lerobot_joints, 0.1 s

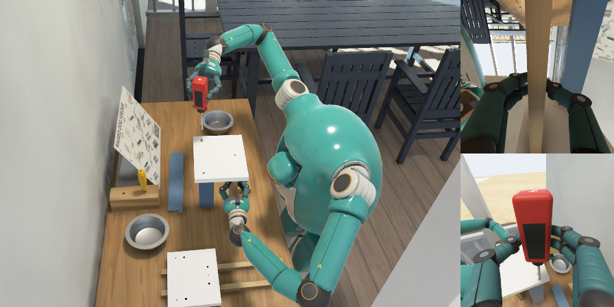R joints 112 111 -78 125 -18 32 -135, 402 -167 540, 44 87 -24, 89 -45 -1, 35, tips 0 -28 145, 12 24 146, -12 24 146. L joints 53 56 -64 117 -19 32 -13, 312 -37 232, -19 -98 -2, 98 -19 3, 11, tips 0 14 145, 12 -14 146, -12 -13 146. Torso joints 475. Base. Camera 619 884 1283, -22 -70 -68, -96 27 4
{"right_j1.pos": 112.4, "right_j2.pos": 110.5, "right_j3.pos": -78.5, "right_j4.pos": 125.4, "right_j5.pos": -18.1, "right_j6.pos": 31.9, "right_j7.pos": -135.0, "right_grip.pos": 28, "right_thumb_x.pos": 0.0, "right_thumb_y.pos": -27.8, "right_thumb_z.pos": 145.4, "right_index_x.pos": 11.5, "right_index_y.pos": 24.5, "right_index_z.pos": 145.9, "right_middle_x.pos": -11.5, "right_middle_y.pos": 24.3, "right_middle_z.pos": 145.6, "left_j1.pos": 53.0, "left_j2.pos": 56.3, "left_j3.pos": -64.0, "left_j4.pos": 117.0, "left_j5.pos": -19.4, "left_j6.pos": 31.6, "left_j7.pos": -13.2, "left_grip.pos": 9, "left_thumb_x.pos": 0.0, "left_thumb_y.pos": 14.3, "left_thumb_z.pos": 144.9, "left_index_x.pos": 11.5, "left_index_y.pos": -14.2, "left_index_z.pos": 146.2, "left_middle_x.pos": -11.5, "left_middle_y.pos": -13.5, "left_middle_z.pos": 146.5, "t1.pos": 474.9, "forward.pos": 0.0, "left.pos": 0.0, "turn_left.pos": 0.0}

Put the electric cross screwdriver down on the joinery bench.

{"right_j1.pos": 110.8, "right_j2.pos": 110.3, "right_j3.pos": -78.0, "right_j4.pos": 120.7, "right_j5.pos": -23.4, "right_j6.pos": 44.5, "right_j7.pos": -132.7, "right_grip.pos": 16, "right_thumb_x.pos": 0.0, "right_thumb_y.pos": 11.8, "right_thumb_z.pos": 125.3, "right_index_x.pos": 11.5, "right_index_y.pos": -7.3, "right_index_z.pos": 132.8, "right_middle_x.pos": -11.5, "right_middle_y.pos": -5.4, "right_middle_z.pos": 133.6, "left_j1.pos": 52.9, "left_j2.pos": 56.4, "left_j3.pos": -64.0, "left_j4.pos": 117.0, "left_j5.pos": -19.4, "left_j6.pos": 31.6, "left_j7.pos": -13.3, "left_grip.pos": 0, "left_thumb_x.pos": 0.0, "left_thumb_y.pos": -20.7, "left_thumb_z.pos": 122.9, "left_index_x.pos": 11.5, "left_index_y.pos": 16.2, "left_index_z.pos": 128.8, "left_middle_x.pos": -11.5, "left_middle_y.pos": 14.5, "left_middle_z.pos": 132.3, "t1.pos": 475.2, "forward.pos": -0.1, "left.pos": 0.0, "turn_left.pos": 0.0}
